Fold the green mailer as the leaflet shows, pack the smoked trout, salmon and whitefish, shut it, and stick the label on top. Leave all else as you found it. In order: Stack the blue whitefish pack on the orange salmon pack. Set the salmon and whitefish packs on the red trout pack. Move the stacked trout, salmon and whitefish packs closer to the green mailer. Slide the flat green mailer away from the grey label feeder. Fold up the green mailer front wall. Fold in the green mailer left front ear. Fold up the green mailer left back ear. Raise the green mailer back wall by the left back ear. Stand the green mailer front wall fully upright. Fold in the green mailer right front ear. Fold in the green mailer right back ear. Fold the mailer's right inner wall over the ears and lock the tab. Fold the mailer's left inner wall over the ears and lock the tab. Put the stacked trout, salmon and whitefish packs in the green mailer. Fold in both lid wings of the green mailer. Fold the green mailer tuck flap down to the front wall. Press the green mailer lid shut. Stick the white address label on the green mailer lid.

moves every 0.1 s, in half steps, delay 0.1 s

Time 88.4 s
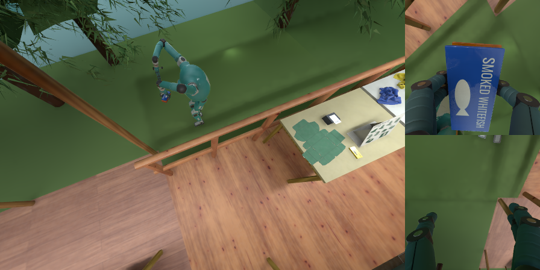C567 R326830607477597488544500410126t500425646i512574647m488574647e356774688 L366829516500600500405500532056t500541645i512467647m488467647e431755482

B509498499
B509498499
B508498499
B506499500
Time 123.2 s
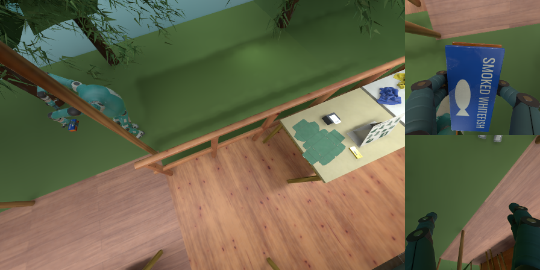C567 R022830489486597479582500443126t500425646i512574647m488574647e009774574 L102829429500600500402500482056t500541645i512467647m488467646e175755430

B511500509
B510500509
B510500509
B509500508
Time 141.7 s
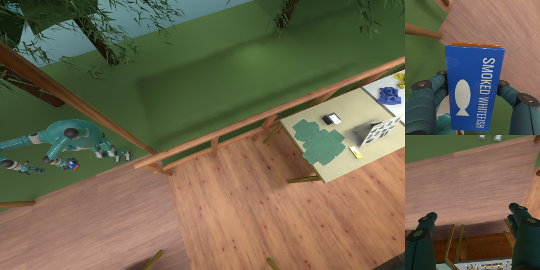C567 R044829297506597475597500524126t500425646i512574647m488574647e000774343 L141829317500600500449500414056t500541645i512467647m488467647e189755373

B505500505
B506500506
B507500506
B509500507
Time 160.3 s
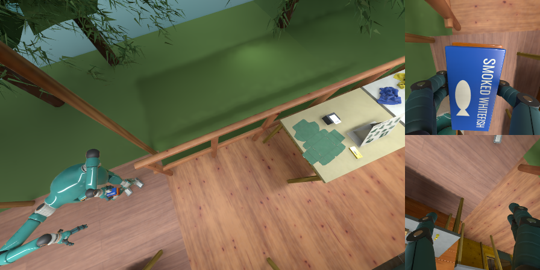C567 R212829165522597488549500587126t500425646i512574647m488574647e129774144 L264829250500600500527500404056t500541645i512468646m488468646e257755323

B510500506
B509500506
B508500506
B508500505
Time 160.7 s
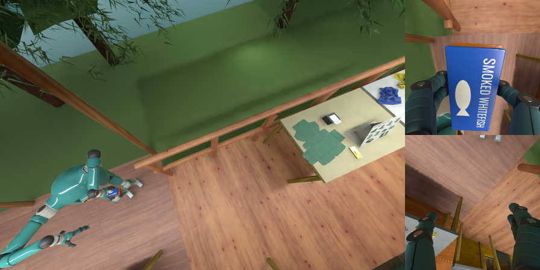C567 R217830164523597488547500588126t500425646i512574647m488574647e134774141 L268829249500600500529500404056t500541645i512468646m488468646e259755322

B507500504
B506500504
B505500504
B504500503
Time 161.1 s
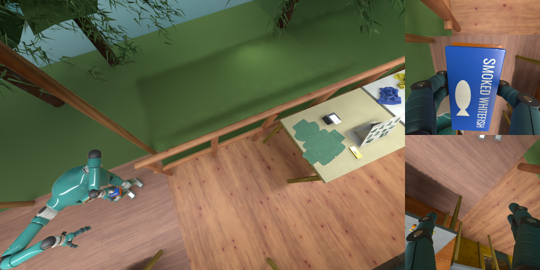C567 R220830162523597488546500589126t500425646i512574647m488574647e138774139 L270829249500600500530500405056t500541645i512468646m488468646e260755321

B503500501
hold
B501500500
B501500501
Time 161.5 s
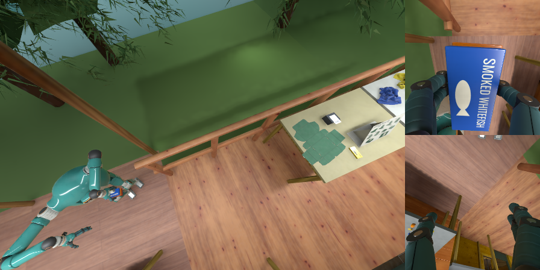C567 R221830162523597488546500589126t500425646i512574647m488574647e139774138 L271829248500600500530500405056t500541645i512468646m488468646e261755321

B502500502
B504500503
B505500503
B506500504
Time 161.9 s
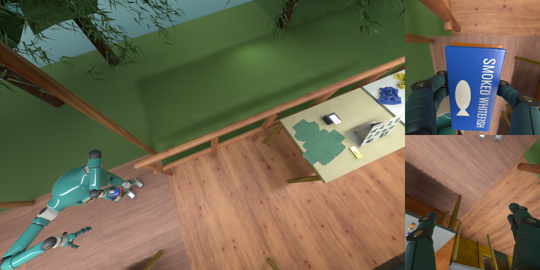C567 R223830162523597488546500589126t500425646i512574647m488574647e141774137 L272829248500600500531500405056t500541645i512468646m488468646e262755321

B507500504
B508500505
B509501506
B509501506
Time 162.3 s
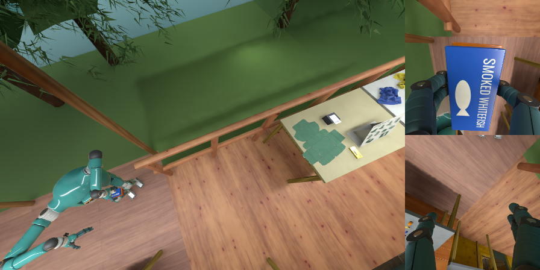C567 R227830161523597489544500590126t500425646i512574647m488574647e146774135 L275829248500600500532500405056t500541645i512468646m488468646e264755320

B510500506
B510500507
B511500507
B511500507
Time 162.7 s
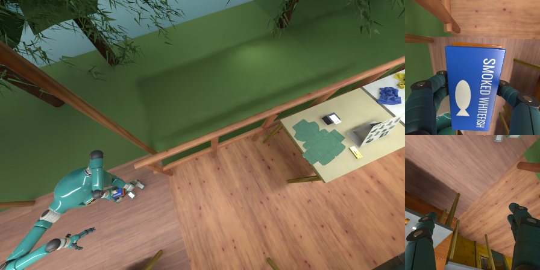C567 R232830159523597489543500590126t500425646i512574647m488574647e152774132 L279829248500600500534500406056t500541645i512468646m488468646e266755320

B511500507
B510500507
B510500506
B509500506
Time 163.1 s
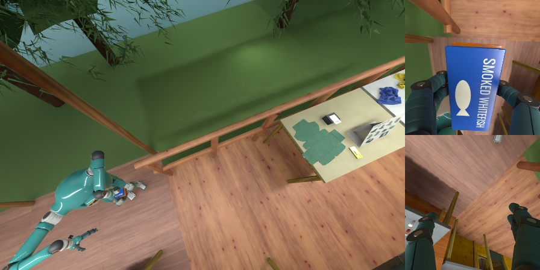C567 R238830158523597490541500591126t500425646i512574647m488574647e158774129 L283829247500600500536500407056t500541645i512468646m488468646e268755319

B508500505
B508500505
B507500505
B506500504
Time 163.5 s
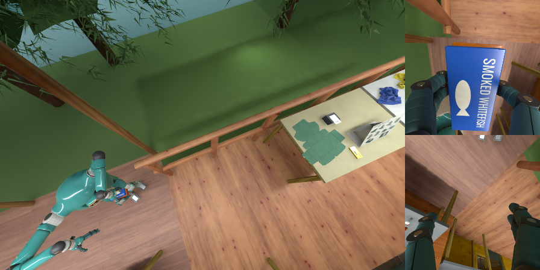C567 R243830157524597490539500592126t500425646i512574647m488574647e163774127 L286829247500600500538500407056t500541645i512468646m488468646e270755318

B505500503
B504500502
hold
hold
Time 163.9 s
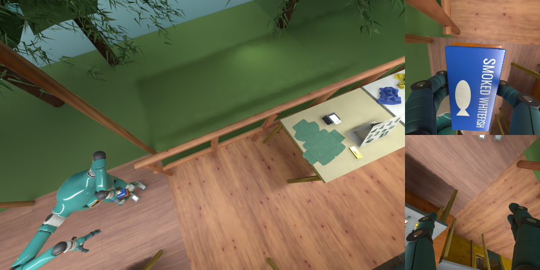C567 R245830156524597490539500592126t500425646i512574647m488574647e165774126 L288829246500600500538500408056t500541645i512468646m488468646e271755318

B500500501
B502500501
B503500502
B504500503
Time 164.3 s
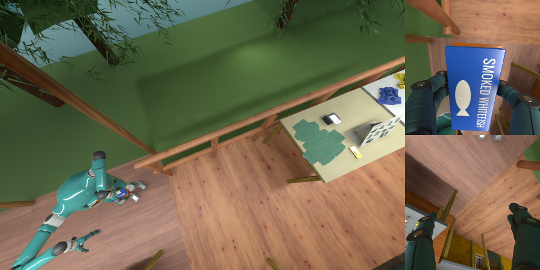C567 R245829156524597490538500592126t500425646i512574647m488574647e166774125 L288829247500600500538500408056t500541645i512468646m488468646e272755318

B505500504
B507500504
B508501504
B508501505
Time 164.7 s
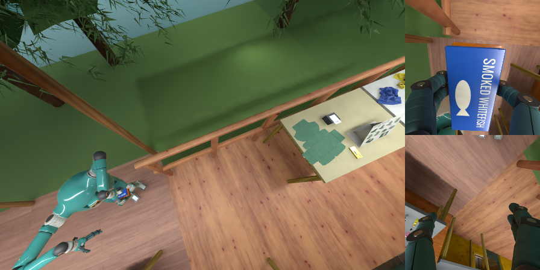C567 R249829156524597491537500593126t500425646i512574647m488574647e170774124 L290829246500600500539500408056t500541645i512468646m488468646e273755318

B509500506
B509500506
B510500506
B510500507
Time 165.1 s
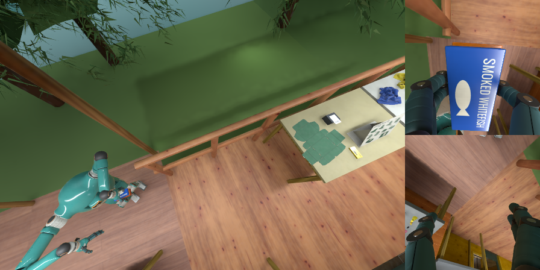C567 R254830155524597491536500593126t500425646i512574647m488574647e176774122 L293829246500600500541500409056t500541645i512468646m488468646e275755317

B511500507
B511500507
B511500507
B510500507
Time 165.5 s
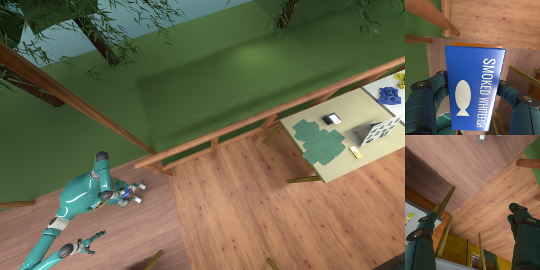C567 R261830154524597492534500594126t500425646i512574647m488574647e182774119 L298829246500600500543500410056t500541645i512468646m488468646e278755317

B510500506
B510500506
B509500506
B508500505
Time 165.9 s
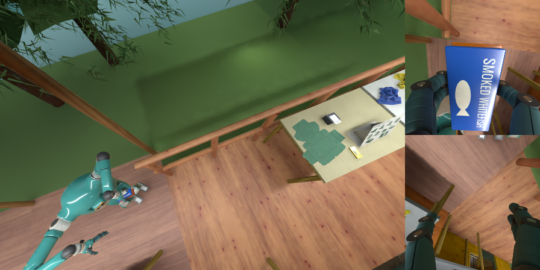C567 R266830153524597492532500595126t500425646i512574647m488574647e188774117 L302829246500600500545500411056t500541645i512468646m488468646e280755316

B507500505
B506500504
B505500503
B504500502
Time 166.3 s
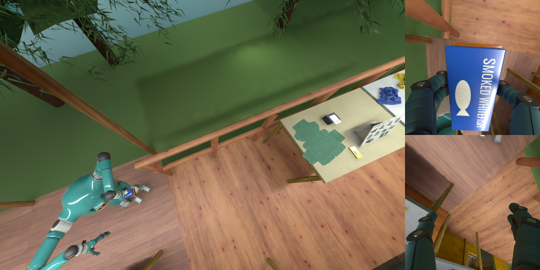C567 R269830153524597492531500595126t500425646i512574647m488574647e192774115 L304829246500600500546500411056t500541645i512468646m488468646e282755316

B503500502
hold
hold
B501500501
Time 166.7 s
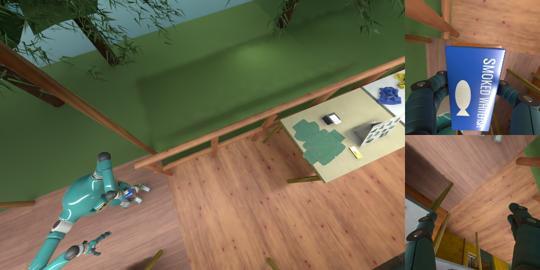C567 R271830152524597492530500595126t500425646i512574647m488574647e194774115 L305829246500600500546500411056t500541645i512468646m488468646e282755316

hold
B502500501
B503500501
Li500510498 B504500502
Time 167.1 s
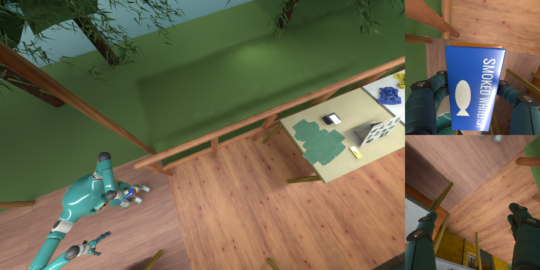C567 R271830152525597492530500595126t500425646i512574647m488574647e195774115 L305829246500600500546500411056t500541645i512468646m488468646e283755316

B504500503
B505501503
B505501504
B506500504
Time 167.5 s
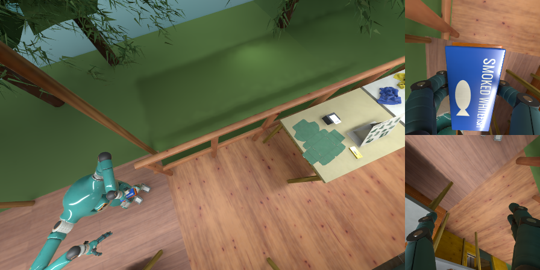C567 R274830152525597493529500596126t500425646i512574647m488574647e198774114 L307829246500600500547500412056t500541645i512468646m488468646e284755316

B507500504
B508500505
B508500506
B508500506
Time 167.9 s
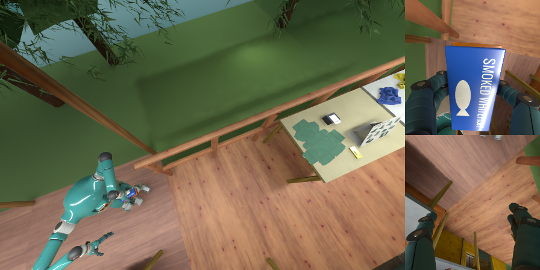C567 R278830152525597493528500596126t500425646i512574647m488574647e203774112 L310829246500600500549500413056t500541645i512468646m488468646e286755316

B509500506
B510500506
B511500506
B511500507
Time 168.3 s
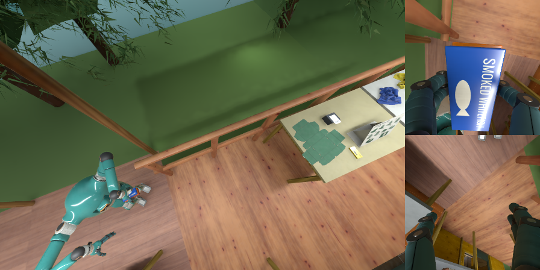C567 R283829152525597493526500597126t500425646i512574647m488574647e209774110 L313829246500600500550500413056t500541645i512468646m488468646e288755315

B512500508
B512500508
B513500508
B513500508
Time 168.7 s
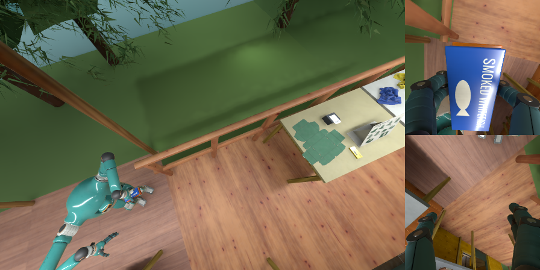C567 R290830151525597494524500597126t500425646i512574647m488574647e217774108 L318829247500600500552500415056t500541645i512468646m488468646e291755315

B514501509
B514501509
B515500510
B515500510
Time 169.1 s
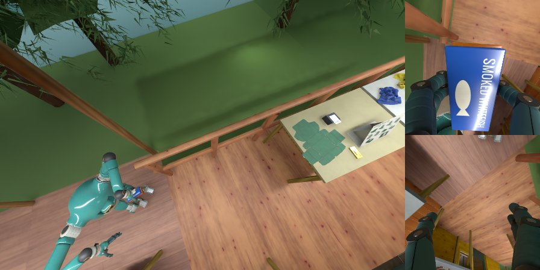C567 R299829151525597495521500598126t500425646i512574647m488574647e226774106 L324829247500600500554500416056t500541645i512468646m488468646e295755315

B515500510
B516500510
B516500510
B516500511
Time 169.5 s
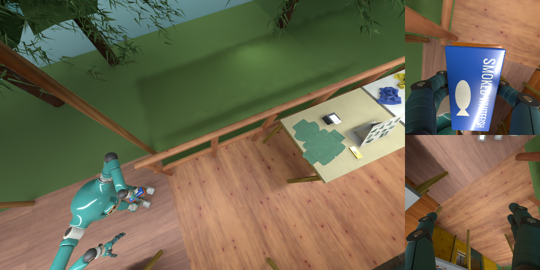C567 R306829151525597495518500598126t500425646i512574647m488574647e236774104 L329829248500600500557500418056t500541645i512468646m488468646e299755314

B517501511
B517501511
B517500511
B518500511
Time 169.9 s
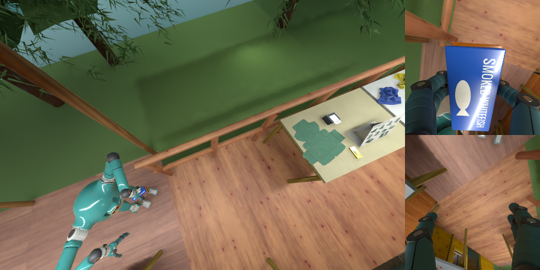C567 R317830152525597496515500599126t500425646i512574647m488574647e247774102 L336829249500600500560500420056t500541645i512468646m488468646e303755314

B518500511
B518500511
B518500512
B518501512
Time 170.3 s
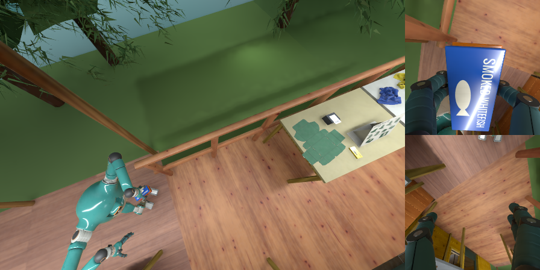C567 R327830152525597497511500599126t500425646i512574647m488574647e259774100 L343829250500600500562500422056t500541645i512468646m488468646e307755314

B518501512
B518500511
B518500511
B518500512
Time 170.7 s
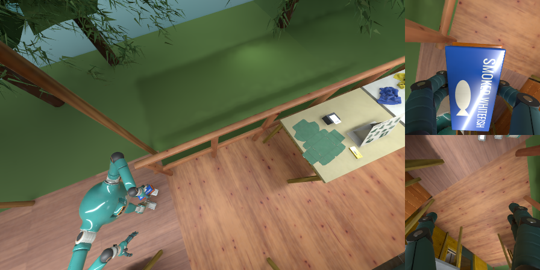C567 R336830153526597498508500600126t500425646i512574647m488574647e271774099 L349829252500600500565500424056t500541645i512468646m488468646e312755315

B518500512
B518501512
B518501511
B517500511
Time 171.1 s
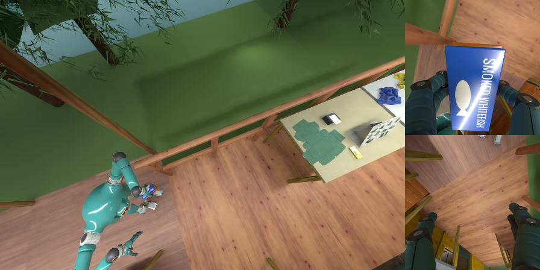C567 R347830155526597499504500600126t500425646i512574647m488574647e283774098 L356829254500600500568500426056t500541645i512468646m488468646e316755315

B517500511
B517500511
B518500511
B517500511
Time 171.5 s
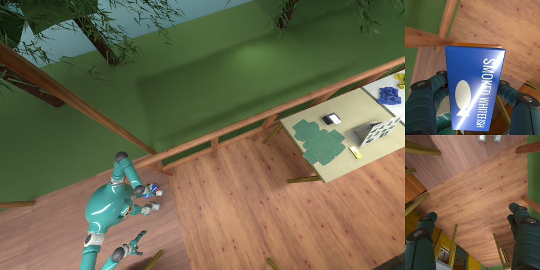C567 R357829156526597500501500600126t500425646i512574647m488574647e294774098 L362829255500600500570500429056t500541645i512468646m488468646e320755316

B517501511
B516501511
B516500511
B516500510
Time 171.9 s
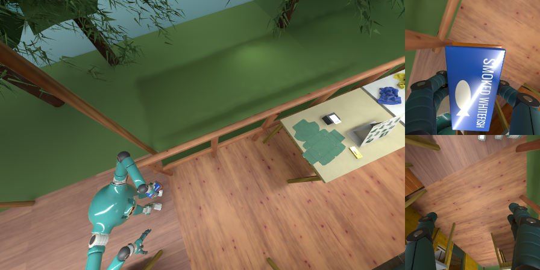C567 R366829158526597501498500600126t500425646i512574647m488574647e306774098 L368829258500600500572500431056t500541645i512468646m488468646e324755316

B516500510
B515500509
B514500509
B514501509
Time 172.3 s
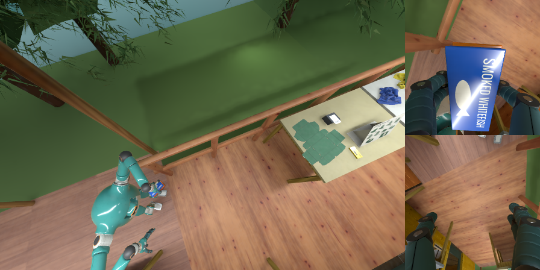C567 R374830160525597501495500600126t500425646i512574647m488574647e316774098 L373829259500600500574500433056t500541645i512468646m488468646e328755317

B514501509
B513500509
B512500508
B512500508
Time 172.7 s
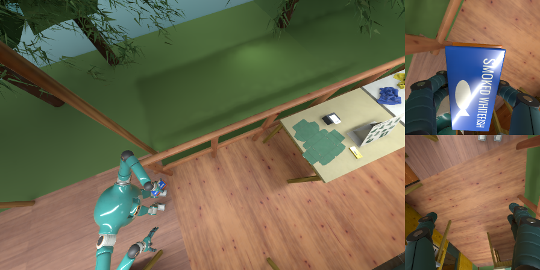C567 R381830162525597502493500600126t500425646i512574647m488574647e324774098 L378829261500600500576500435056t500541645i512468646m488468646e331755318

B512500507
B511500507
B510500507
B510500506
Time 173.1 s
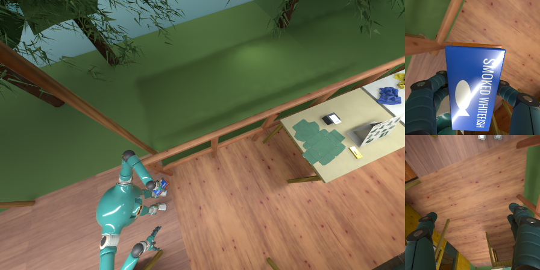C567 R387830164525597503490500600126t500425646i512574647m488574647e332774099 L382829263500600500577500436056t500541645i512468646m488468646e334755318

B509500506
B509500506
B508500505
B507500504
